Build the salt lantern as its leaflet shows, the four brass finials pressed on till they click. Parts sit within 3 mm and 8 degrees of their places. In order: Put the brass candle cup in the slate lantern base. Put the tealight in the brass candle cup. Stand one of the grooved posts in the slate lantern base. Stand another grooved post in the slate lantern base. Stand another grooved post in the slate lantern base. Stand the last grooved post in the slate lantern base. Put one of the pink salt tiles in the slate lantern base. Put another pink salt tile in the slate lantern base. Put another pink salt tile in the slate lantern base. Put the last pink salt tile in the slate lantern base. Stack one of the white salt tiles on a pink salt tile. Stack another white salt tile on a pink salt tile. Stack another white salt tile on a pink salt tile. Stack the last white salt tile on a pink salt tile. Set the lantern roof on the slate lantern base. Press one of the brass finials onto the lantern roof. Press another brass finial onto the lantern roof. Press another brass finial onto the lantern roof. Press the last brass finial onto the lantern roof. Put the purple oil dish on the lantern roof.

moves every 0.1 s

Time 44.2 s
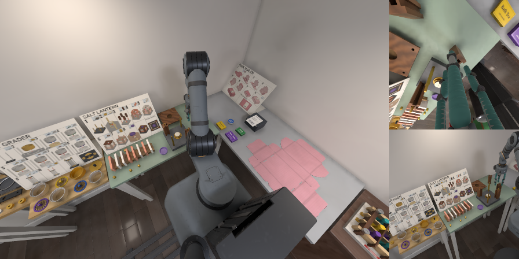C553 R495681407500600500595500531056e500562369

R499516500
R499516500
R500514500
R500511500500500501500
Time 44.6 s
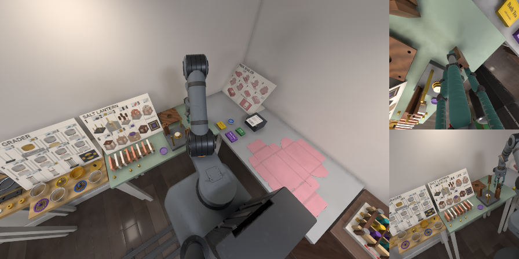C553 R495688407500600500595500531056e499566372

R500507500
R500504500
R500502500
hold
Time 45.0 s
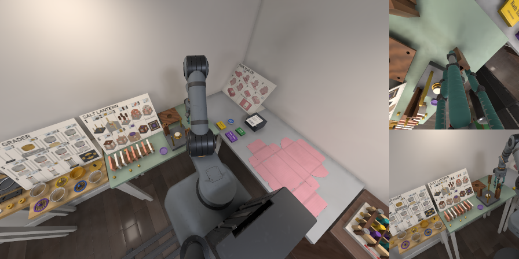C553 R495690407499600500595501531056e499567373

hold
R500500500500500500476
hold
hold
hold
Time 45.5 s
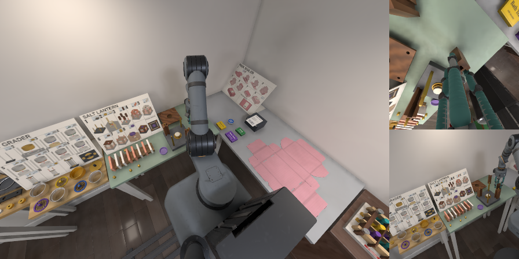C553 R495690407499600500595501531040e499567373

hold
hold
hold
hold
R500500500500500500505
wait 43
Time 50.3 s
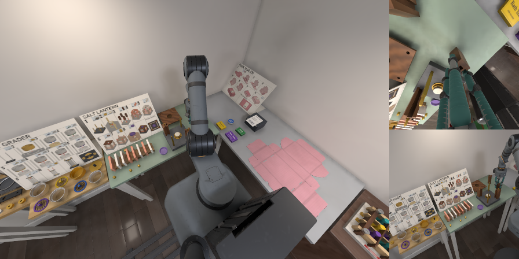C553 R495690407499600500595501531038e499567373

R500494500
R500487500
R500476500500499500500
R498466499500497500500
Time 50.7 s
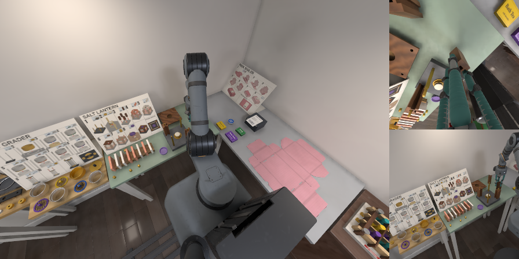C553 R495682407499600500595501532038e500564370

R494454498500495499500
R489446498499494499500
R482443497499493500500
R476444496499492500500
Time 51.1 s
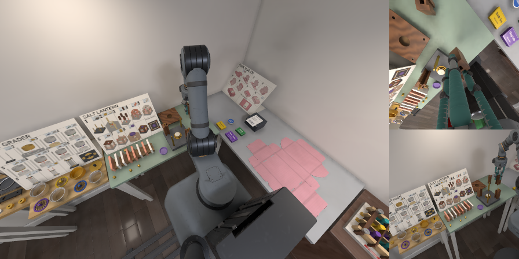C553 R489659406499600500591501541038e499554359

R470450495499492500500
R465457495499493500500
R464469495500495500500
R466480495500496500500
